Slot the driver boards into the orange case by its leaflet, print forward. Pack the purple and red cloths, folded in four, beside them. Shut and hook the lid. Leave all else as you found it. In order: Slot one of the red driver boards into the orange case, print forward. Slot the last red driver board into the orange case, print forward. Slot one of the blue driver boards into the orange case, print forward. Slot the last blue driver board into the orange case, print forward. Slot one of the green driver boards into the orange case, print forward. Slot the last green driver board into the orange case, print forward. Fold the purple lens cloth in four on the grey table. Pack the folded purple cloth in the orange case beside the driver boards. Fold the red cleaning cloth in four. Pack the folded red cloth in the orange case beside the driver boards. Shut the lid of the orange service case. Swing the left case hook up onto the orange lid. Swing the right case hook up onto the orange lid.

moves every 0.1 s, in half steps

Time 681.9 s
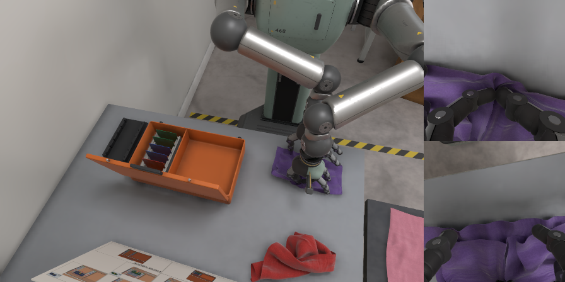C556 R562717379501600498593498463084t500448645i523603629m500550647r477603629e501621416 L556721351502600501403502523000t500510643i523421645m500495643r477419644e617627380

hold
hold
R494506499498496500500
R489516495498494500500
R491518496500494500500 L502504500
R496514499
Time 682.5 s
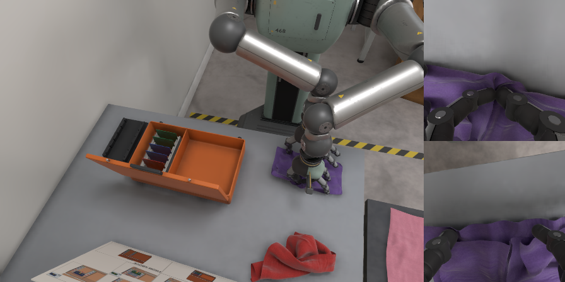C556 R560720378501600497594498466084t500448645i523603629m500550647r477603629e500622415 L555721351502600501403502523000t500510643i523421645m500495643r477419644e617627380

R500508502
hold
hold
R499508504t500500499
R500510502
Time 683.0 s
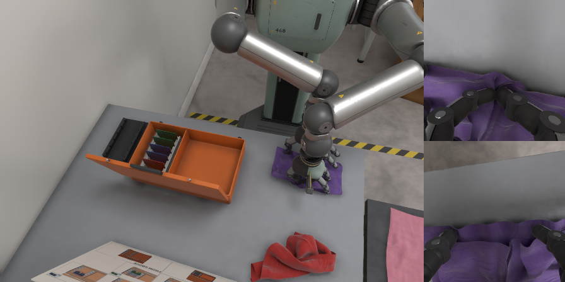C556 R560720378500600498594499466084t500448645i523603629m500550647r477603629e501622415 L556721351502600501403502523000t500510643i523421645m500495643r477419644e617627380

hold
Rt500501500
hold
Rt500501501
hold
R500508502500500500500t500502501m500501499e508498500
R500510502501500504500t500502501e518494500
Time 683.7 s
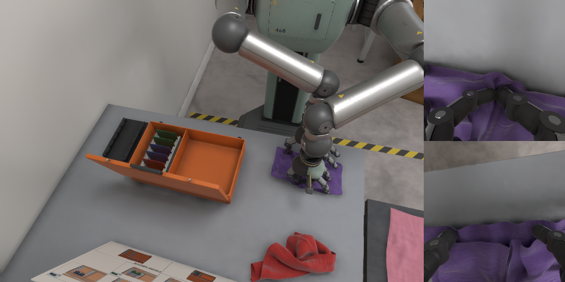C556 R560721378499600498594500466085t500448644i523603629m500550647r477603629e502622415 L556721351502600501403502523000t500510643i523421645m500495643r477419644e617627380

Re515498499
Rt500502501
Rm500500501
hold
Rt500503500m500498501
Rm500493501r500499501
Rt500507500i500497502m500488501r500496504
Rt500510500i500494505m500482500r500494505
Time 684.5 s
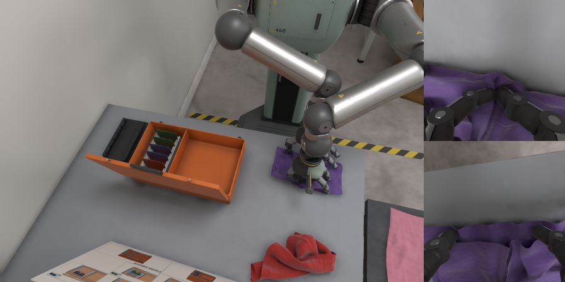C556 R561721378498600498594501466084t500448645i523602630m500550646r477602630e504620416 L556721351502600501403502523000t500510643i523421645m500495643r477419644e617627380

Rt500513500i500494505m500479499r500494505
Rt500520499i500494505m500471496r500494505
Rt500519499i500494505r500494505
Rt500516499i500493505m500488499r500493505
Rm500499501
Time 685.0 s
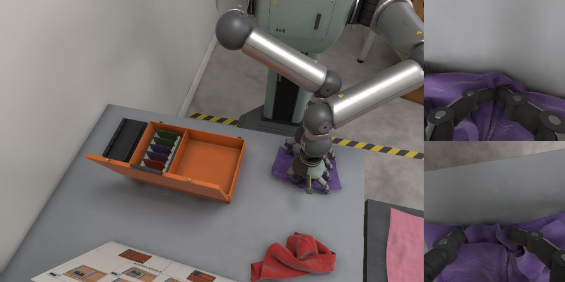C556 R560721378497600499594503466044t500459644i523593637m500521643r477592638e504620416 L556721351502600501403502523000t500510643i523421645m500494643r477419644e617627380

Rt500507500i500499500m500506503r500500499
Rt500500501i500508494m500514503r500508494
Rt500496501i500511491m500519503r500511492
Rt500496500i500511492m500520502r500511492 Lt500483491
Rt500496500m500520501
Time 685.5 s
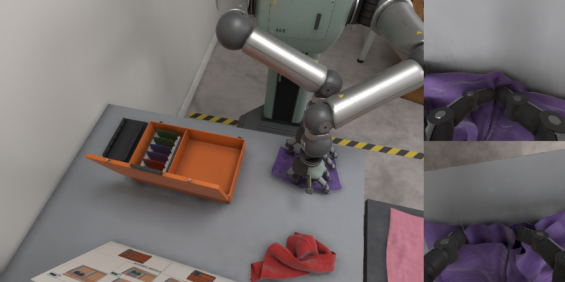C556 R560721377497600498594502466054t500459645i523599632m500530645r477600632e504620416 L556721351502600501403502523000t500510643i523421645m500495643r477419644e617627380

Rt500496500m500519501
R501508502500500498500m500518501r500502498
Rt500496501m500516501
Rt500496501
R499510504t500499500m500503501
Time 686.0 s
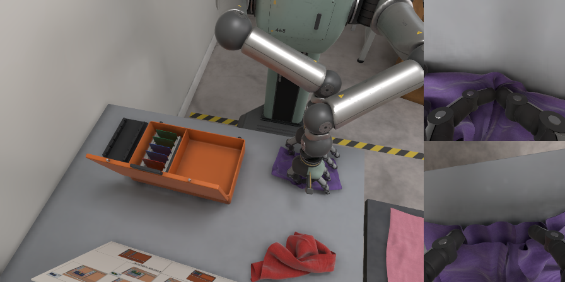C556 R560721377498600498594501466072t500457645i523603629m500547646r477601631e504620416 L556721351502600501403502523000t500510643i523421645m500495643r477419644e617627380

R499510504t500505500i500499501m500491500r500501499
Rt500513499i500495504m500476498r500499501
Rt500522496i500494505m500463493r500496503
Rt500526495i500494505m500461491r500493505
Rt500524495i500494505m500476493r500493505
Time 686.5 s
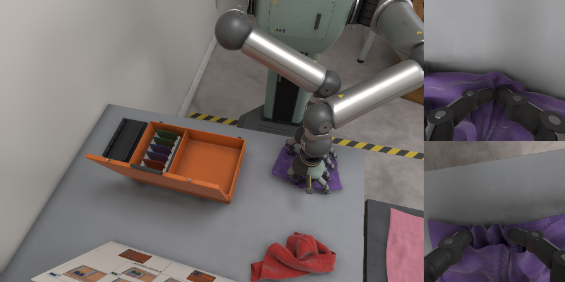C556 R560721378497600499594502466029t500469643i523597634m500516641r477596634e504621416 L556721351502600501403502523000t500510643i523421645m500494643r477419644e617627380

Rt500516497i500494504m500492499r500495504
Rt500504501i500499501m500506504r500500501
Rt500490504i500505496m500519507r500506495
Rt500482504i500509492m500526506r500507495
Rt500480504i500508493m500525505
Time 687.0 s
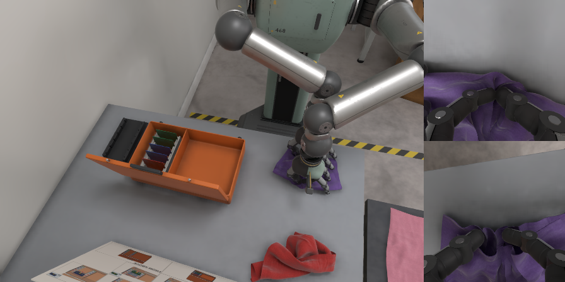C556 R560721377498600498594501466023t500478642i523597633m500519643r477595635e504621415 L556721351502600501403502523000t500510643i523421645m500495643r477419644e617627380

Rt500479503m500524504
Rt500481502m500521503r500505496
Rt500484501m500520502
Rt500487501m500519502
Rm500517502
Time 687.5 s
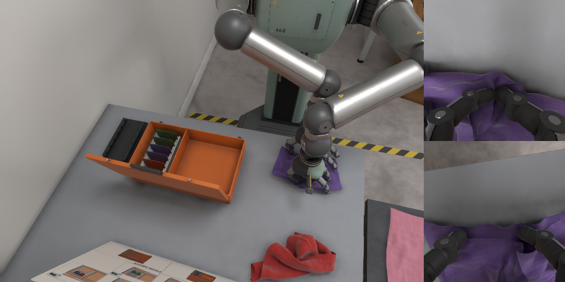C556 R560721377498600498594501466059t500458645i523603629m500534645r477602630e504620416 L556721351502600501403502523000t500510643i523421645m500495643r477419644e617627380

Rt500497500m500507502
Rt500503500m500500501
Rt500504500m500499501
Rt500505500m500499501
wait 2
Rt500505500
hold
Rt500505500
hold
Rt500505500
hold
Rt500501500m500500501
Rt500509499i500497502m500487499r500499501
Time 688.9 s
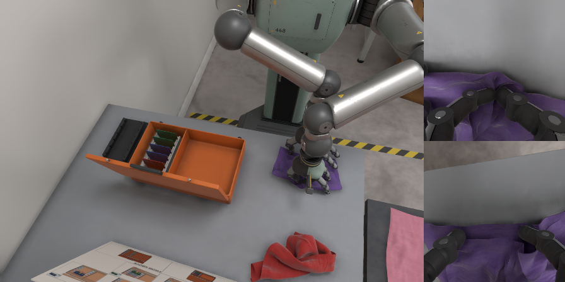C556 R560721377499600498594501466059t500458645i523603629m500535646r477602630e503620416 L556721351502600501403502523000t500510643i523421645m500495643r477419644e617627380

Rt500519497i500495505m500474494r500496504
Rt500526494i500494505m500464488r500494505
Rt500526494i500494505m500470489r500493506
Rt500518497i500492506m500488498r500494505
Rt500508500i500494504m500502505r500494505
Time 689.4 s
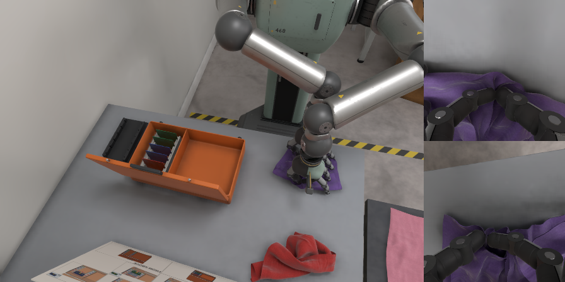C556 R560722377498600499594502466001t500482640i523590639m500500637r477595636e504621415 L556721351502600501403502523000t500510643i523421645m500495643r477419644e617627380

Rt500502502m500508507r500494504
Rt500499502i500502499m500508505r500497502
Rt500494503i500508495m500514505r500504497
Rt500488503i500514489m500521504r500509493
Rt500487503i500510492m500522504r500509493
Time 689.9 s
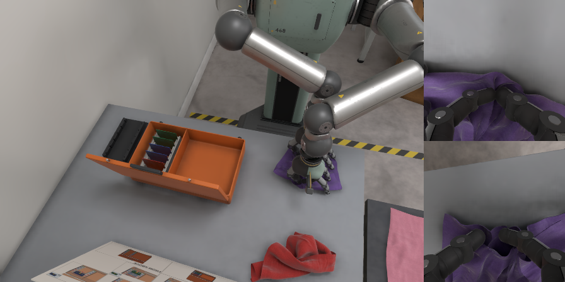C556 R560721377498600498594501466018t500479642i523594636m500515644r477596635e504621415 L556721351502600501403502523000t500510643i523421645m500495643r477419644e617627380

Rt500485503i500507494m500521503r500508493
Rt500486503i500507494m500520503
Rt500486503i500505496m500519503
Rt500486503m500517503
R497510503t500486502m500513502r500501499
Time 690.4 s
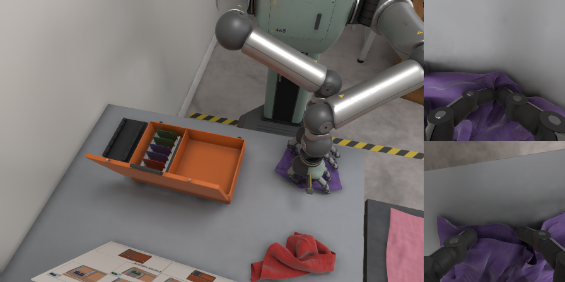C556 R561721377498600498594501466044t500471644i523603629m500532646r477602629e504620416 L556721351502600501403502523000t500510643i523421645m500495643r477419644e617627380

Rt500487502
Rt500498501m500499501
Rt500501501m500496501
Rt500502500
Rm500495500
Rt500501500m500498500
Rt500509498i500497502m500486497r500497503
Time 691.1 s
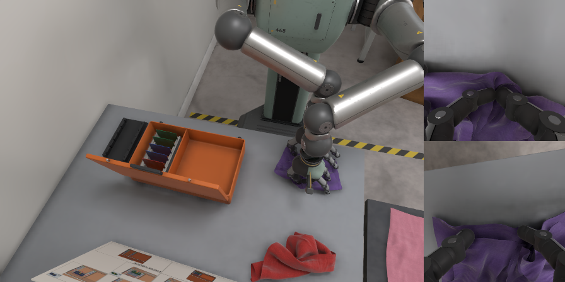C556 R561721377499600498594501466047t500468645i523603629m500533647r477603629e504620416 L556721351502600501403502523000t500510643i523421645m500495643r477419644e617627380

Rt500517495i500494505m500473492r500495504
Rt500524492i500494505m500464487r500494505
Rt500524493i500494505m500473489r500494505
Rt500515497i500494505m500489497r500494505
Rt500505501i500493505m500502504r500493505
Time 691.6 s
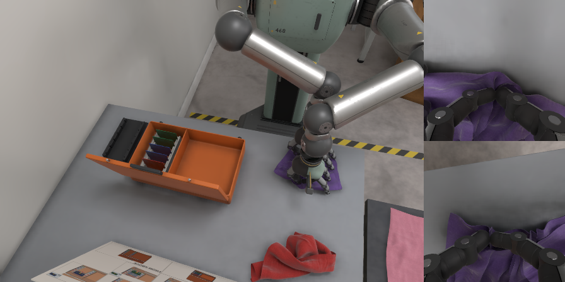C556 R560722377498600499594502466000t500486640i523595636m500503637r477595635e504621415 L556721351502600501403502523000t500510643i523421645m500495643r477419644e617627380

Rt500503501i500496502m500503504r500496502
Rt500497502i500503498m500510505r500503498
Rt500490504i500510492m500516506r500510493
Rt500487504i500511491m500517505r500510492
Rt500486504i500505495m500514504
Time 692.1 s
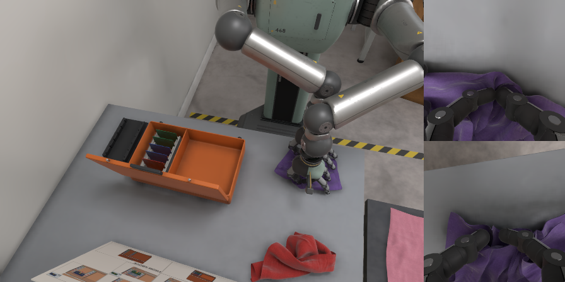C556 R560721377498600498594501466011t500485642i523598634m500514643r477599632e504621415 L556721351502600501403502523000t500510643i523421645m500495643r477419644e617627380

Rt500485504i500505495m500514504
Rt500485504m500514504r500502498
Rt500485504m500514504
Rt500486503m500514503
Rt500486503m500514503
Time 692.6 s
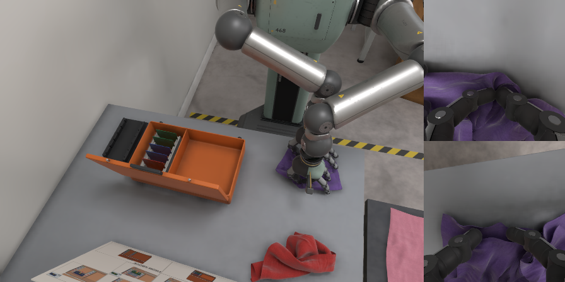C556 R561721377498600498594501466028t500476644i523598633m500521645r477602629e504620415 L556721351502600501403502523000t500510643i523421645m500495643r477419644e617627380

Rm500513503
Rt500488503
Rt500488503m500513503
Rt500488503
hold
R497510503t500483502m500517503
R495506503t500480501m500520502 L500502500e500510498
R495498503t500480501 L502498500e500512498
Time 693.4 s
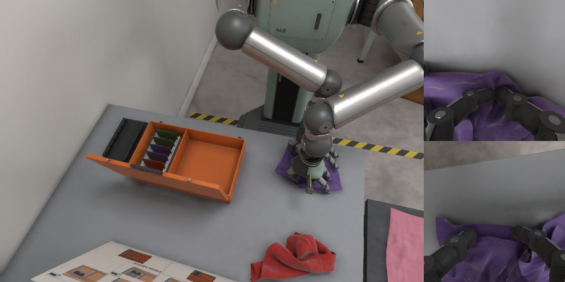C556 R560720377498600498594501466045t500468646i523598633m500530647r477602629e504620416 L556721351502600501403502523000t500510643i523421645m500495643r477419644e617628380

R497486503500500498500t500485500m500516501 L502494500
R501474502499498498500t500495499m500503500 L500488502
R500464502498496500500t500514498i500503498m500478496r500497502 L500482502e500488502
R495462505496492499500t500526495i500499500m500463490r500495504 L501478504e499480504
R490466508494484501500t500499499i500504496m500501499r500501500 L501476502500500502500e499474506
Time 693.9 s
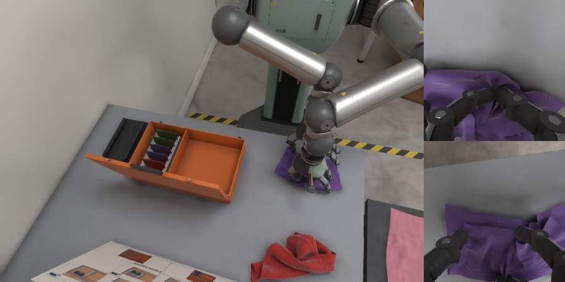C556 R560714377499600497595500469040t500466645i523599633m500523645r477600631e501616417 L556718351502600501403502522000t500510643i523421645m500495643r477419644e618626380

R483468510491478502500t500494501m500511502 L500474502e496470507
R476470515491476502500t500493501m500513503 L501470502e494466509
R470472516489474502500t500503501m500503501 L501468504e498466510
R468476515489474502500t500507499i500500501m500490498r500499500 L503468505500498500500e498470510
R470478514489474502500t500514497i500497503m500478494r500497502 L503470503e500472510
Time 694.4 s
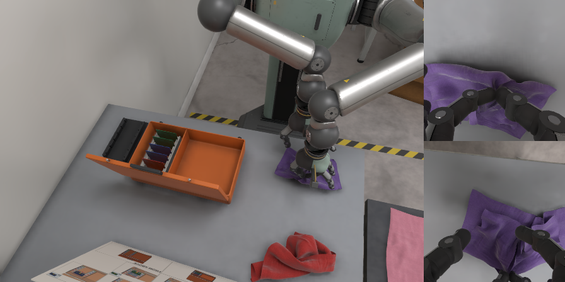C556 R553706380500599488600499492046t500465645i523602629m500529646r477601630e493608421 L557710351501600501402501522000t500510643i523421645m500495643r477419644e619616383

R474482513488474499500t500501500i500501500m500501500r500501499 L503468503e497470512
R475484509488474497500t500499501m500508502r500502498 L503468503502500500500e497470512
R473484508489474495500r500503498 L501468502
R474486506487474495500r500504496 L503468503
R474488504487474495500 L503468503
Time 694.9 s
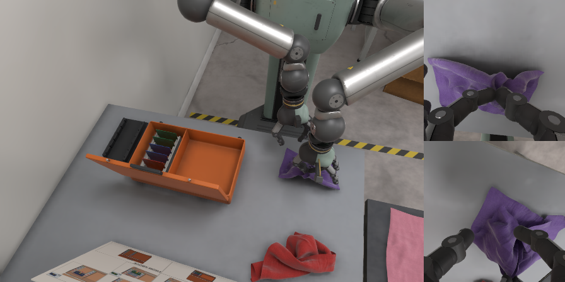C556 R547702382507597477599497517044t500468645i523601630m500530647r477599632e480604427 L558702352501600502402500522000t500510643i523421645m500495643r477419644e619609386

R474488504487474495500 L505468503
R475488502487474495500i500502498r500502498 L505468503500498500500
R473490502486474497500 L505468503e497472514
R475490502488474497500 L505470503e492468517
R475490500487476495500 L505468505
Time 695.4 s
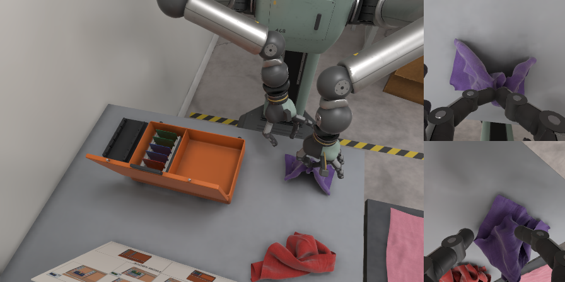C556 R540700382517594469591497541045t500468645i523601631m500530647r477602629e466604434 L559694352501600502402500521000t500510643i523421645m500495643r477419644e620603389

R478490499487476495500 L505468505502500500500
R478492497489474495500 L505468503
R478492497488474497500e456510529 L506468501
R478492497486474497500e456512531 L505468503
R480490497487474495500e458516531 L505468505500498498500e490474516
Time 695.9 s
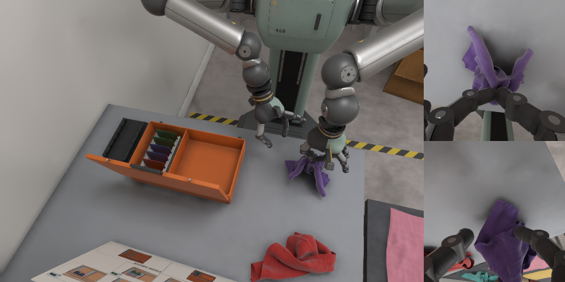C556 R534697380530589464578499562045t500468645i523601631m500530647r477602629e453607442 L560686352500600503402500521000t500510643i523421645m500495643r477419644e621598391

R481492495487476493500 L505468505e487470520
R481492494488476489500 L505468503e492478515
R481494494491476486500 L503470503e493488511
R481494492491478486500 L504468501502500500500e493488511
R482492490489478485500 L503468503
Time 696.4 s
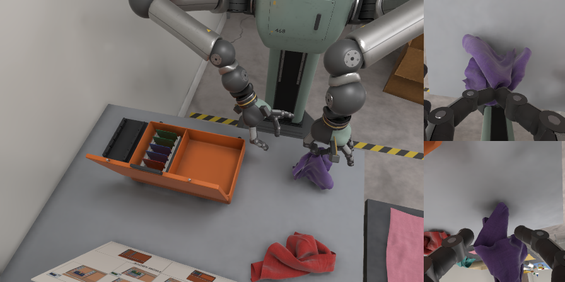C556 R530696378547581465562498578045t500468645i523601631m500530647r477602629e441615451 L561677353501600504402500520000t500510643i523421645m500495643r477419644e620592396

R482492488489476485500 L505468503500498500500
R482494488491476486500 L505470505e488478518
R483494486491478486500 L503468503e485474521
R485494486491478486500 L503470503502500500500e486482515
R487496487491480488500 L503472503
